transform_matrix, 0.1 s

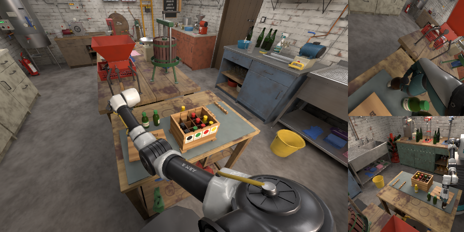R 705 -150 131, 0 0 -100, 100 8 0, 9, tips 15 29 124, 15 62 125, 7 43 71, -10 41 63, -21 39 57. Base. Head -35 40. Camera 78 -50 664, 60 -43 -67, -57 -82 2
matrix: -0.084 0.996 0.002 0.705 0.996 0.084 -0.001 -0.150 -0.001 0.002 -1.000 0.131; gripper: 0.009; thumb: 0.015 0.029 0.124; index: 0.015 0.062 0.125; middle: 0.007 0.043 0.071; ring: -0.010 0.041 0.063; little: -0.021 0.039 0.057
base: 0.000 0.000 0.000
head: -0.603 0.706

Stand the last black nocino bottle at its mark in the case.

matrix: -0.084 0.996 0.002 0.705 0.996 0.084 -0.001 -0.150 -0.001 0.002 -1.000 0.132; gripper: 0.000; thumb: 0.016 0.047 0.119; index: 0.018 0.046 0.120; middle: 0.007 0.043 0.069; ring: -0.010 0.041 0.061; little: -0.020 0.040 0.055
